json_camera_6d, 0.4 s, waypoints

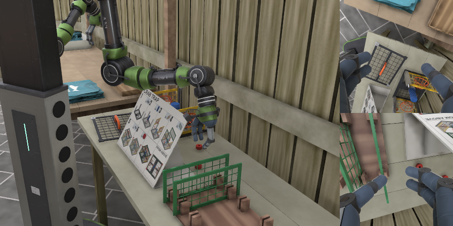R 114 99 1311, -10 83 56, -42 -54 73, 29, tips 0 -23 146, 12 22 146, -12 23 147. L -384 -393 2003, 1 92 38, 76 -25 60, 79, tips 0 49 146, 12 -48 147, -12 -48 147. Base. Camera 1582, 0 -92 -38
{"right": {"position": [0.114, 0.099, 1.311], "rotation": [-0.901, 0.164, -0.402, -0.423, -0.540, 0.728], "gripper": 0.029, "thumb": [0.000, -0.023, 0.146], "index": [0.012, 0.022, 0.146], "middle": [-0.012, 0.023, 0.147]}, "left": {"position": [-0.384, -0.393, 2.003], "rotation": [-0.652, -0.286, 0.702, 0.758, -0.254, 0.601], "gripper": 0.079, "thumb": [0.000, 0.049, 0.146], "index": [0.012, -0.048, 0.147], "middle": [-0.012, -0.048, 0.147]}, "base": [0.000, 0.000, 0.000]}

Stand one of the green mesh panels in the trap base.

{"right": {"position": [0.098, 0.147, 1.295], "rotation": [-0.899, 0.163, -0.406, -0.426, -0.533, 0.731], "gripper": 0.029, "thumb": [0.000, -0.024, 0.146], "index": [0.012, 0.023, 0.146], "middle": [-0.012, 0.022, 0.147]}, "left": {"position": [-0.383, -0.393, 2.003], "rotation": [-0.652, -0.287, 0.702, 0.758, -0.253, 0.601], "gripper": 0.080, "thumb": [0.000, 0.049, 0.146], "index": [0.012, -0.048, 0.147], "middle": [-0.012, -0.048, 0.147]}, "base": [-0.001, 0.000, 0.000]}
